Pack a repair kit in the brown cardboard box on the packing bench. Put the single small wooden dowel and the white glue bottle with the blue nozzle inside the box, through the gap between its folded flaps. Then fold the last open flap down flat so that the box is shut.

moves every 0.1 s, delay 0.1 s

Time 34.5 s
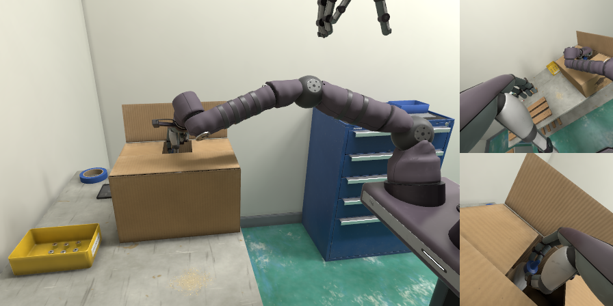C522 R452604494488599512467485593022t515522640i524559641m506559640r491536557l477536552e562544482 L564500411500600500599500514114t515524637i521391641m504391641r487390636l472389618e653490359

R500523499
R501517499
R501513500
hold
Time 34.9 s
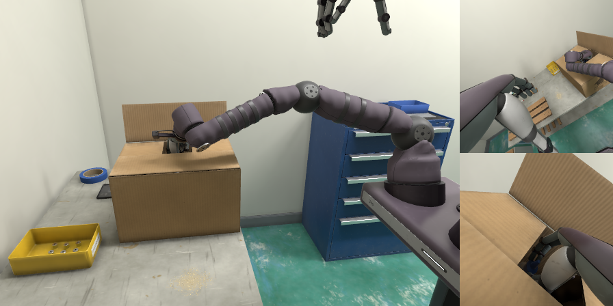C522 R452612494488599512467485593022t515522640i524559641m506559640r491536557l477536552e561548481 L564500411500600500599500514114t515524637i521391641m504391641r487390636l472389618e653490359

hold
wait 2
R502499499t501508499i499495499m500497499
Rt500499500i500499500m500499500
Rt500498500i500502500m500502500
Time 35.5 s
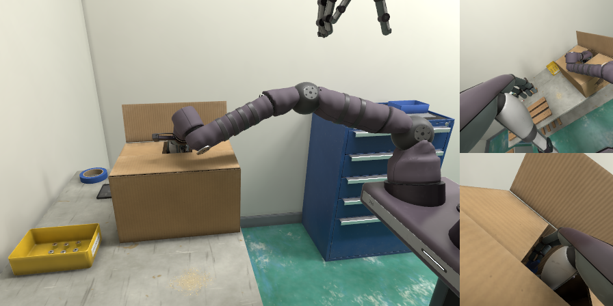C522 R452613494488599512467485593023t515521640i524559641m506559640r491536557l477536552e561549481 L564500411500600500599500514114t515524637i521391641m504391641r487390636l472389618e653490359

Rt500496500i500504500m500504500
Rt500495500i500508500m500508500r500498503l500499503
Rt500497500i499507500r500497507l501497506
Ri499504500r500496508l501496507
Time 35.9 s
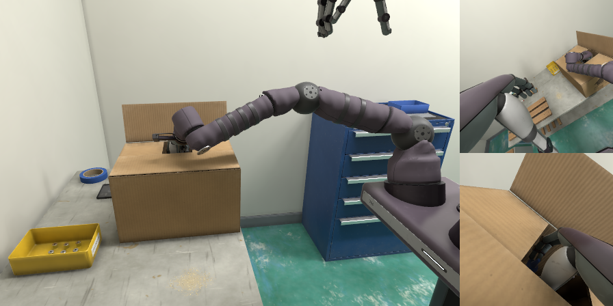C522 R452613494488599512467485593034t515517640i524565641m506565641r491535559l477535553e561549481 L564500411500600500599500514114t515524637i521391641m504391641r487390636l472389618e653490359

Rt500501500r500498508l500498507
Ri500499500m500499500r500499506
Rl500500503
hold
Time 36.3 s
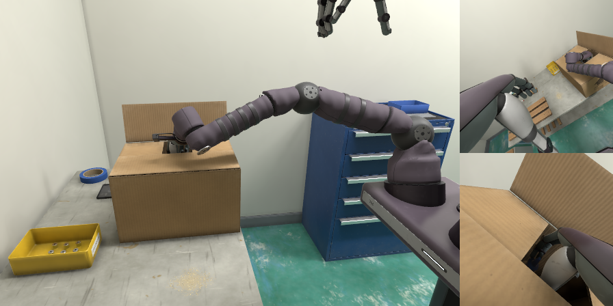C522 R452613494488599512467485593036t515517640i524568641m506568641r491532569l478532561e561549481 L564500411500600500599500514114t515524637i521391641m504391641r487390636l472389618e653490359

hold
R502490500
R502480500
R503467500
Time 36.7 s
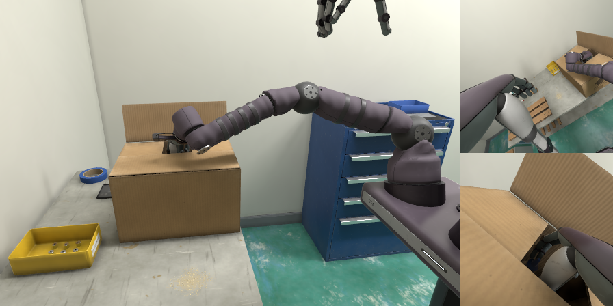C522 R452612494488599512467485593035t515517640i524567641m506567641r491532570l478532562e561549481 L564500411500600500599500514114t515524637i521391641m504391641r487390636l472389618e653490359

R504460499499499500500
R505455500500496500500
R506453501500493500500
R507454503500489500500e515470516
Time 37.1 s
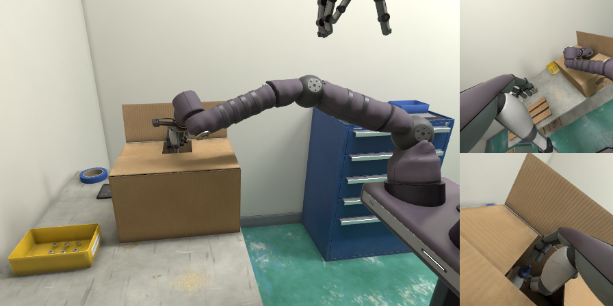C522 R453600494488599511465485593035t515517640i524567641m506567641r491532570l478532562e563544481 L564500411500600500599500514114t515524637i521391641m504391641r487390636l472389618e653490359

R508456503500486500500e518469520
R508459503500483500500
R507462501500481501500
R505463500500479502500
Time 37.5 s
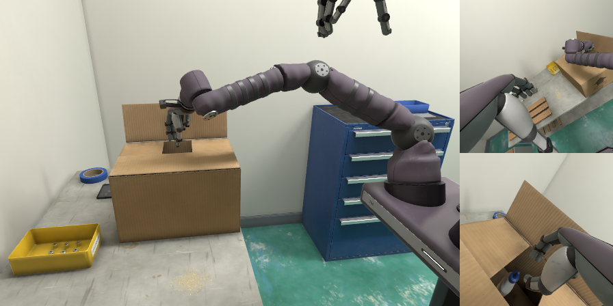C522 R455585495486599509449485585035t515517640i524567641m506567641r491532570l478532562e570531489 L564500411500600500599500514114t515524637i521391641m504391641r487390636l472389618e652490359

R505464499500478502500
R505463498499476503500
R505463499499475504500
R504463503499475505500
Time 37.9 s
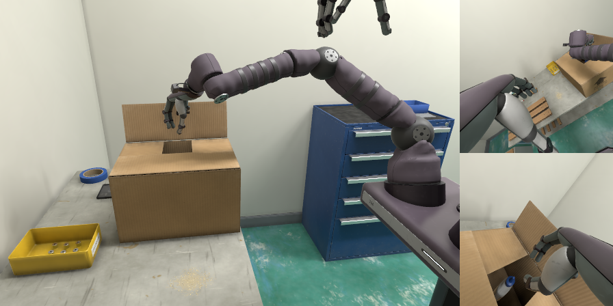C522 R455575494482598505432484572035t515517640i524567641m506567641r491532570l478532562e576525494 L564500411500600500599500514114t515524637i521391641m504391641r487390636l472389618e652490359

R504463509499475505500
R503464515498475505500
R502464520498475505500
R501466527497475505500
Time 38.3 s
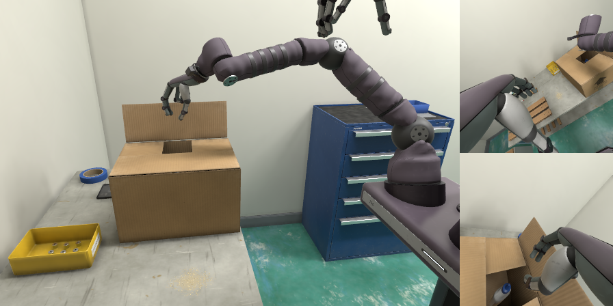C522 R456563498476597497414480548035t515517640i524567641m506567641r491532570l478532562e586517503 L564500411500600500599500514114t515524637i521391641m504391641r487390636l472389618e652490359

R501466533497476506500e511505530
R501469541496476506500
R501474549495476507500
R502488558494477508500
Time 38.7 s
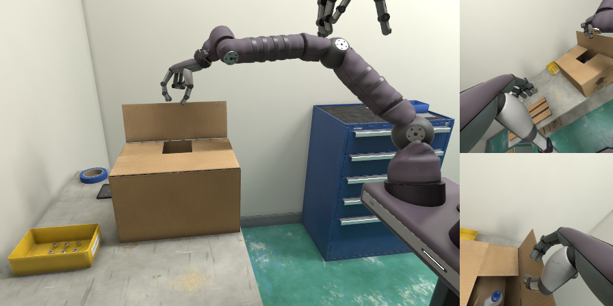C522 R455554507473596488407477528035t515517640i524567641m506567641r491532570l478532562e588518510 L564500411500600500599500514114t515524637i521391641m504391641r487390636l472389618e652490359

R503503561493480509500
R506525550492487509500
R508539532492493509500
R509541513494497507500
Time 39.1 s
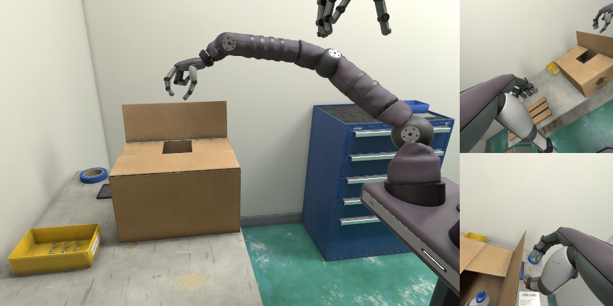C522 R456556524468591475405470511035t515517640i524567641m506567641r491532570l478532562e588527521 L564500412500600500599500514114t515524637i521391641m504391641r487390636l472389618e652490359

R508531502496499505500
R505518498
hold
hold
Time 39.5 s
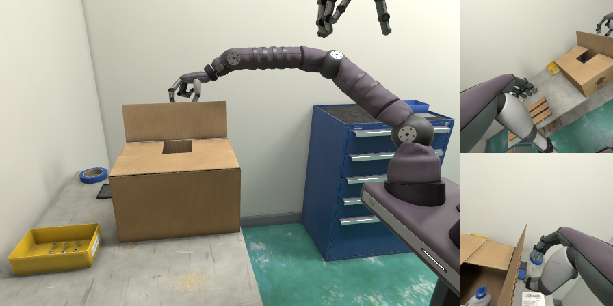C522 R457566526464588470407465511035t515517640i524567641m506567641r491532570l478532562e594529529 L564500411500600500599500514114t515524637i521391641m504391641r487390636l472389618e653490359

hold
hold
hold
R503497489e502497499
R505496479e505490496
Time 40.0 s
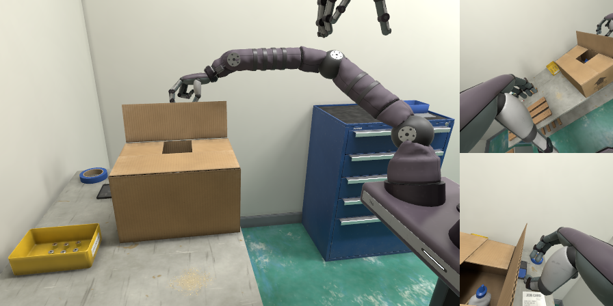C522 R457567526464588470407465511035t515517640i524567641m506567641r491532570l478532562e594529529 L564500411500600500599500514114t515524637i521391641m504391641r487390636l472389618e652490359

R509493467500500500500e509481491
R512492460e511475487
R512496455e511473483
R511503454e508475480
